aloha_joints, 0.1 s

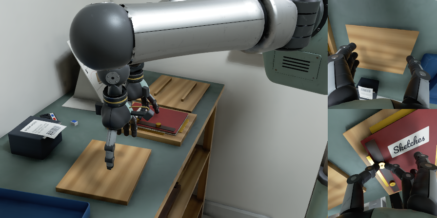R joints 88 -7 -118 64 -69 10 -98, 542 27 51, -3 -9 -100, -16 -98 9, 10, tips 0 -15 144, 23 78 145, 0 12 146, -23 78 145. L joints 92 64 -110 121 -66 -6 72, 429 280 110, 4 -13 -99, -31 94 -14, 118, tips 0 69 145, 23 -67 147, 0 -67 147, -23 -67 147. Torso joints 814. Base. Camera -74 935 654, 44 -77 -46, -86 -51 5
[1.604, 1.111, -1.926, 2.104, -1.149, -0.113, 1.265, 0.94, 0.000, 0.069, 0.145, 0.023, -0.067, 0.147, 0.000, -0.067, 0.147, -0.023, -0.067, 0.147, 1.530, -0.118, -2.068, 1.111, -1.200, 0.170, -1.718, 0.08, 0.000, -0.015, 0.144, 0.023, 0.078, 0.145, 0.000, 0.012, 0.146, -0.023, 0.078, 0.145, 0.814, 0.000, 0.000, 0.000]

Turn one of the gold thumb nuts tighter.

[1.604, 1.111, -1.926, 2.103, -1.149, -0.113, 1.265, 0.94, 0.000, 0.069, 0.145, 0.023, -0.067, 0.146, 0.000, -0.067, 0.147, -0.023, -0.067, 0.147, 1.498, -0.107, -2.013, 1.067, -1.245, 0.156, -1.506, 0.00, 0.000, 0.005, 0.133, 0.023, 0.077, 0.145, 0.000, -0.019, 0.128, -0.023, 0.078, 0.145, 0.814, 0.000, 0.000, 0.000]
